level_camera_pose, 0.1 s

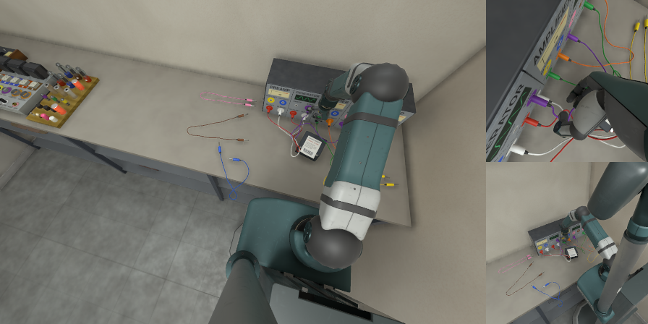R 350 764 613, -48 76 43, 71 63 -32, 12, tips 17 27 107, 17 66 108, 7 44 75. Base. Camera 1756, 0 91 41, 100 0 0
R587691403452576543571563468012t500500500i500500500m500500500 B500500500

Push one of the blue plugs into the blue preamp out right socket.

R584684398450576542574562474012
